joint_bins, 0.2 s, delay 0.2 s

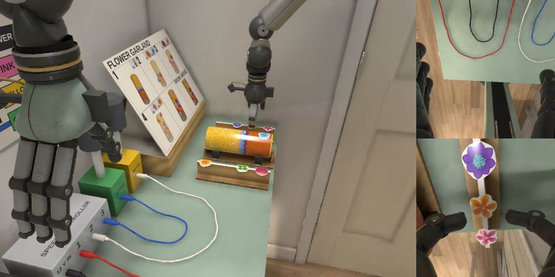R joints 68 70 -117 83 -41 -2 -167, 388 -527 66, 0 0 -100, 2 -100 0, 41, tips 0 -30 129, 23 103 129, 0 29 131, -23 103 129. L joints 101 30 -114 98 -70 7 -113, 537 159 307, 0 0 -100, 0 -100 0, 126, tips 0 76 145, 23 -74 147, 0 -74 147, -23 -74 147. Torso joints 945. Base. Camera 310 404 556, 21 -83 -52, -97 -25 0

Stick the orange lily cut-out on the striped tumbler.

128 128 128 127 128 129 128 84 128 128 128 128 128 128 128 128 128 128 128 128 128 128 128 128 128 128 128 255 128 128 128 128 128 128 128 128 128 128 128 128 128 128 128 128
